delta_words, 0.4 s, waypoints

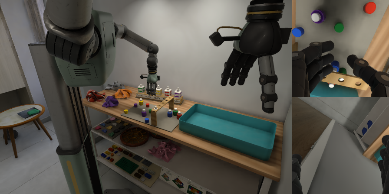R 227 159 370, 0 100 0, 0 0 100, 126, tips 0 -75 145, 23 74 147, 0 74 147, -23 74 147. L 31 495 1180, 0 100 -3, 41 2 91, 21, tips 0 20 145, 23 -19 147, 0 -18 147, -23 -19 147. Base. Camera 670, -2 41 91, 100 5 0

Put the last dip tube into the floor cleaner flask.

R near 1 tipaway 0 L right 11 down 2 near 149 tipaway 1 close 1t500500500i500500500m500499500r500500500 B500500500
